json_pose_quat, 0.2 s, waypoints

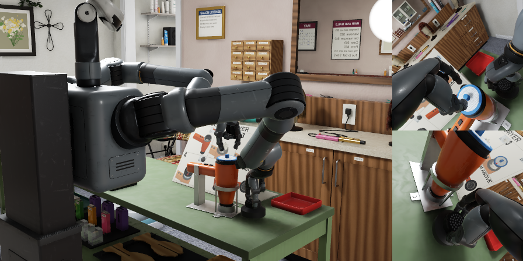R 543 -180 885, -1 0 -100, 69 72 -1, 45, tips 17 14 124, 26 76 125, 6 76 125, -14 43 56. L 542 -71 1058, 5 -2 -100, -96 29 -5, 21, tips 17 -20 124, 26 -72 125, 6 -44 75, -13 -40 67. Base. Camera -611 -954 1373, 73 66 -18, 67 -75 0
{"right": {"position": [0.543, -0.180, 0.885], "rotation": [0.003, -0.375, -0.927, 0.002], "gripper": 0.045, "thumb": [0.017, 0.014, 0.124], "index": [0.026, 0.076, 0.125], "middle": [0.006, 0.076, 0.125], "ring": [-0.014, 0.043, 0.056]}, "left": {"position": [0.542, -0.071, 1.058], "rotation": [0.013, -0.597, 0.802, -0.022], "gripper": 0.021, "thumb": [0.017, -0.020, 0.124], "index": [0.026, -0.072, 0.125], "middle": [0.006, -0.044, 0.075], "ring": [-0.013, -0.040, 0.067]}, "base": [0.000, 0.000, 0.000]}

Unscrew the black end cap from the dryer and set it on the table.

{"right": {"position": [0.543, -0.180, 0.872], "rotation": [0.001, -0.375, -0.927, 0.001], "gripper": 0.031, "thumb": [0.021, 0.050, 0.114], "index": [0.024, 0.058, 0.121], "middle": [0.006, 0.058, 0.119], "ring": [-0.013, 0.043, 0.056]}, "left": {"gripper": 0.022, "middle": [0.006, -0.043, 0.075]}, "base": [0.000, 0.000, 0.001]}
